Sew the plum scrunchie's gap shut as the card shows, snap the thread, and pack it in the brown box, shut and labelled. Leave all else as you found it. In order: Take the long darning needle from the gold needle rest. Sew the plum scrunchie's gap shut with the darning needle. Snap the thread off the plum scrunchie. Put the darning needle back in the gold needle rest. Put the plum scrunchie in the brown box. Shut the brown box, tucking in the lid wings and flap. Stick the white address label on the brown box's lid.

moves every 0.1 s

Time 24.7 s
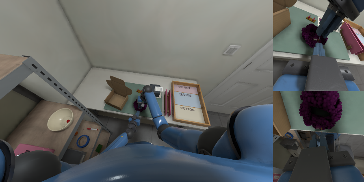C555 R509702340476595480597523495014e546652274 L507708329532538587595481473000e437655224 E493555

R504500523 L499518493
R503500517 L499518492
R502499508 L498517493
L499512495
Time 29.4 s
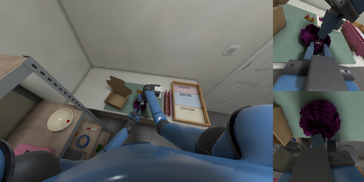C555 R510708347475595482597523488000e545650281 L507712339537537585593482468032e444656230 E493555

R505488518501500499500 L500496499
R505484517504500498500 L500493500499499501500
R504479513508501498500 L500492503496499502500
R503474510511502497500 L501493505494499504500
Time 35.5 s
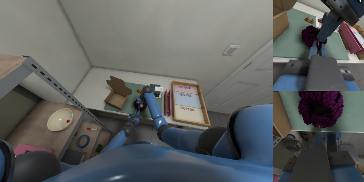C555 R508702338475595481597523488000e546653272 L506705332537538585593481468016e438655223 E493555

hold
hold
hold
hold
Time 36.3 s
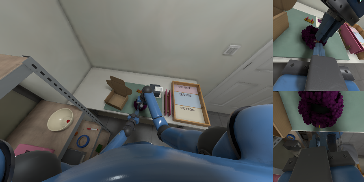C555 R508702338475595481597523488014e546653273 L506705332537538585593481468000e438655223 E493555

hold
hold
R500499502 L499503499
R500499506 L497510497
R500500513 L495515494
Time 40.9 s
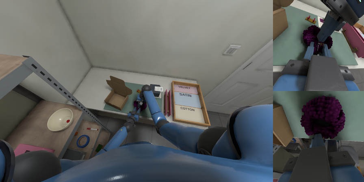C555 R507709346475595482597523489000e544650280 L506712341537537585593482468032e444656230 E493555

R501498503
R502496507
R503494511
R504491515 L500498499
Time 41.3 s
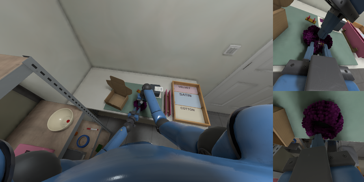C555 R508708349475595482597523489000e544649283 L506712341537537585593482468032e444656230 E493555

R504488518501500500500 L500495499
R505483517504501499500 L500493501498499501500
R505477513507502498500 L501493503496499502500
R504473511510502497500 L503493504494499504500
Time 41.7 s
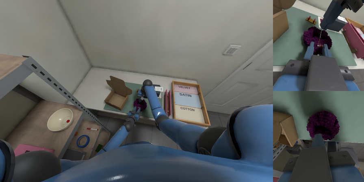C555 R510700356476596488597522488000e544647286 L506710341536540584593482469032e444656229 E493555

R504467511513502496500 L505494507491498506500
R505461513516502495500 L507497509487498508500
R506458514517503495500 L508499510486498508500
R507457514517503495500 L507501509488498507500
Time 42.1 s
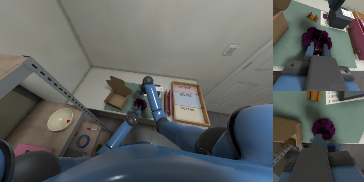C555 R513684362483598511598518489000e544649282 L508708345528557577596487474032e448656236 E493555

R507457514517503495500 L504505507492499505500
R506457514516503495500 L502510505
R505460512514502495500 L501511503
R504464512511501496500 L500511502
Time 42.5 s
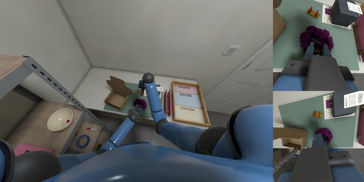C555 R515665368491593535599513489000e543649281 L510711348525564573597490476032e451656240 E493555

R504472511506501498500 L500509502
R504480510 L500507502
R503489507 L500505502
R502494505500500500500
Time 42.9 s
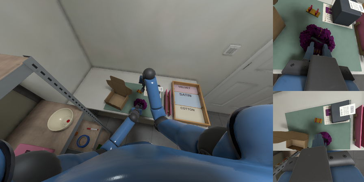C555 R517656372493591540599512489000e542647286 L510713348525563573597490476032e452656242 E493555

hold
hold
hold
hold
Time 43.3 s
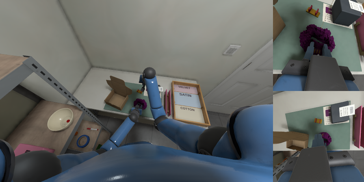C555 R517655372493591540599512489000e541647287 L510713349525563573597490476032e452656242 E493555

R500500501
hold
hold
R500500501
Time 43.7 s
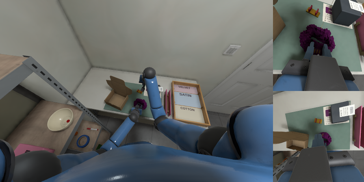C555 R517655372493591540599512489000e541647287 L510713349525563573597490476032e452656242 E493555

hold
hold
R500505503500504503500 L500500500
R500511506499509506500 L500496499
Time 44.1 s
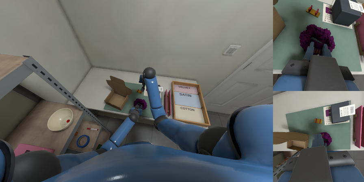C555 R517656373492591540598514487000e542647286 L510713348525563573597490476032e452656241 E493555

R500520509498518511500 L499489498
R499528512498526516500 L498484498498500501530
R498535515497531519500 L493485503494502504500
R498539516496535522500 L488490508489504508500
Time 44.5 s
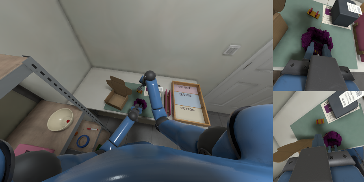C555 R516667378487591540582533453000e544648284 L508707348524567570597491475032e451656241 E493555

R498541517495537523500 L484495512484505510500
R499541517494537524500 L484498514482506511500
R499541517493536524500 L487499511486505509500
R499541517492536524500 L491500506491503505500
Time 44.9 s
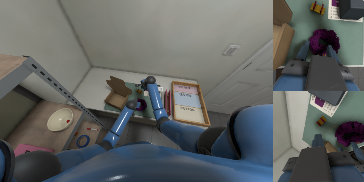C555 R516686385478588541530546417000e546648284 L502706353518584551595499469062e456654252 E493555

R498540517491536524500 L496500502496502502500
R498539517490535524500
R498539516489534523500
R498538515489532521500
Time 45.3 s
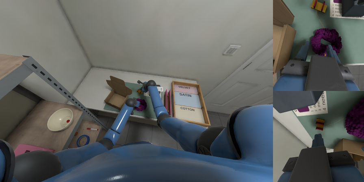C555 R515703393469585542467532411000e547646290 L501706354517586547594500467062e456654254 E493555

R500533511492523515500
R501526507496513509500
R500517503498506504500
R499508500
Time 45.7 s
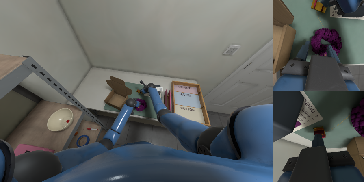C555 R515715396466584542443517420000e546642296 L501706354517586547594500467062e456654253 E493555

R499503499
R500502499
R500502500
R500502500500500500510
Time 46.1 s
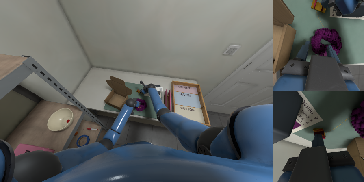C555 R515717396466584542443517420000e546642297 L501706354517586547594500467062e456654254 E493555

R500500500500500500508
hold
hold
hold
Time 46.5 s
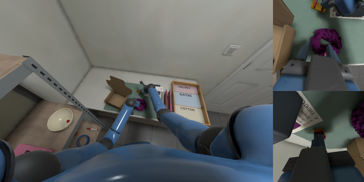C555 R515717396466584542443517420006e546642296 L501706354517586547594500467062e456654254 E493555

hold
R500500500
hold
hold
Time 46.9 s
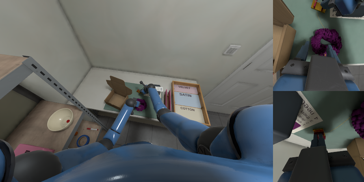C555 R515717396466584542443517420006e546642296 L501706354517586547594500467062e456654254 E493555

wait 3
R500499499
hold
R500500499
hold
hold
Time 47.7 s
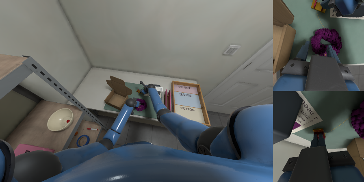C555 R515717396466584542443517420006e546642296 L501706354517586547594500467062e456654254 E493555

R501497499 L501508506
R502493498500499500522 L502517511
R504487496501497498500 L502524509
R505482494502493496500 L501528503
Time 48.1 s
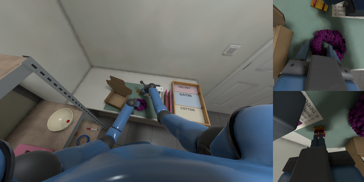C555 R516712394466584542446519418006e547643293 L501715357517587547594500467062e458653257 E493555

R505480490505482490500 L500525500
R505479486508471484500 L499519499500500500460
R504479484510465481500 L499511499500500501460
R503480484510463481500 L500503499500500501460
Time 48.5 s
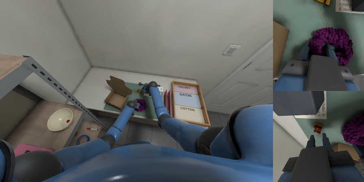C555 R518703389469587538492538408028e548647288 L501721357516587547594500467048e458652259 E493555

R502481484509462481500 L500495500500500500460
R501480485508462481500 L499487500
R498479485508462481500 L499475498
R496479486508461482500 L498465495
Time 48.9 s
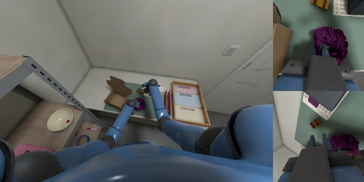C555 R518694382474591533554542427028e548648284 L501714356517587547594500467020e458653257 E493555

R494480486507461483500 L494457488
R492480486506460484500 L490454481
R489479486506460484500 L484458481
R487479487506460484500 L478464485
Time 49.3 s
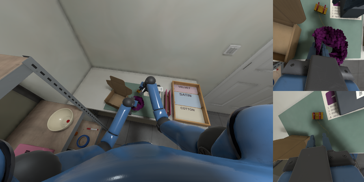C555 R514685376478594528593528478028e545649284 L495695349517586547594500467020e454655250 E493555

R484480488505459485500 L468476493499501501500
R482480489505459486500 L458487501498501501500
R479479490504459487500 L451494508498501501500
R477480490503459487500 L448498511498501501500
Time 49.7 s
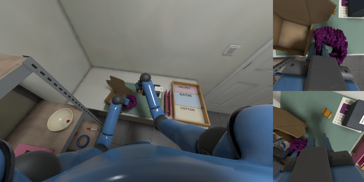C555 R506676371483596522592507539028e541647286 L477689350517588545594500465020e450655247 E493555

R476480490503458487500 L448499512498501501500
R475480490503459488500 L448499514498501501500
R476481491502463490500 L449499516498501502500
R480484492501468492500 L450499518498501502500
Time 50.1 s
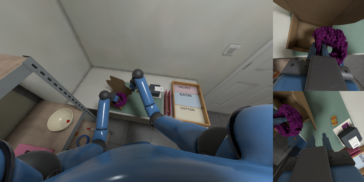C555 R495668367488598517554492584028e535643290 L454689357516589542593500463020e447655253 E493555

R486488495501477494500 L455498517498501501500
R491493497500486497500 L462498514498500501500
R496497498500493499500 L473499510499500501500
L484499506
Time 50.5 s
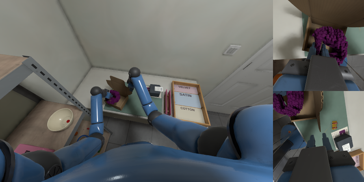C555 R492665365489598516537489592028e532642292 L439689362516590540593500463020e443652261 E493555

L493499502
hold
hold
hold
B500501499
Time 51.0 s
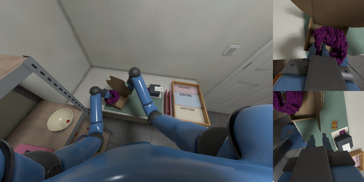C555 R492665365489598516537489592028e531642292 L438689362516590540593500463020e442652262 E493555

B502507490
B505515477
L499500500499500500500 B506519472
B505514480
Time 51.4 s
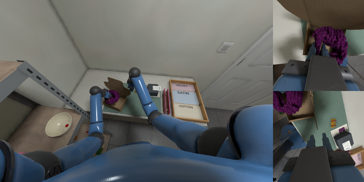C555 R492665365489598516537489592028e532642292 L438689363516591539593500463020e443652262 E493555

hold
hold
hold
hold
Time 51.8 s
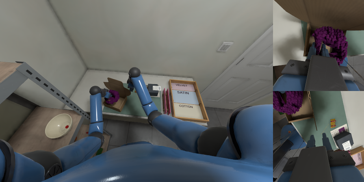C555 R492665365489598516537490592028e531642292 L438688362516591539593500463020e441652262 E493555

hold
hold
hold
hold
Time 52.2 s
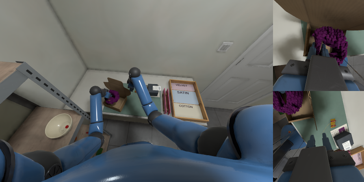C555 R492665365489598516537489592028e532642291 L438689362516591539593500463020e443652262 E493555

L501499500
hold
L501499499
hold
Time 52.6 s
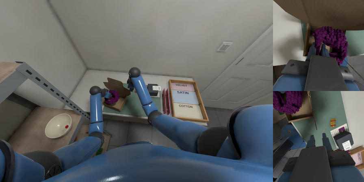C555 R492665365489598516537489592028e531642292 L438689362516591539593500463020e442652263 E493555

hold
hold
hold
R494499502497500501500 L501504502
